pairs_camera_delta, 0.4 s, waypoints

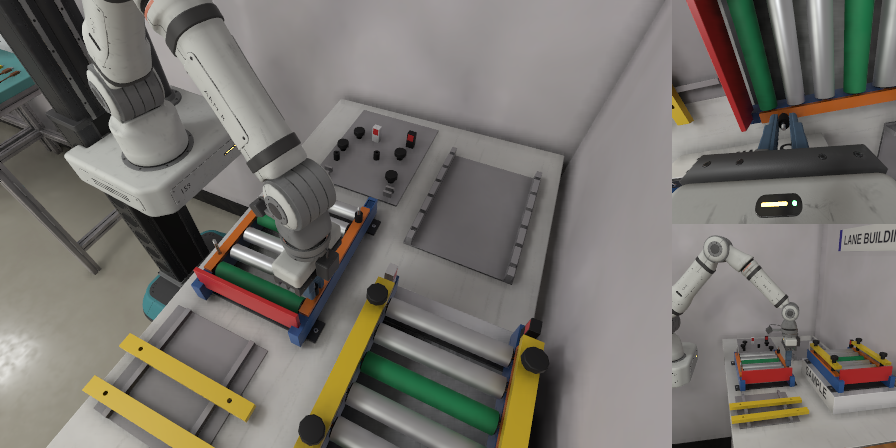R -38 104 633, 3 63 78, 54 -66 52, 15. Base. Camera 1501, -3 -63 -78

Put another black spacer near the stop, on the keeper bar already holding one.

position x=+0 y=+6 z=+8 rotation rx=-0.1 ry=+0.1 rz=+0.0 grip=-14 | base forward=+0 left=+0 turn_left=+0.0
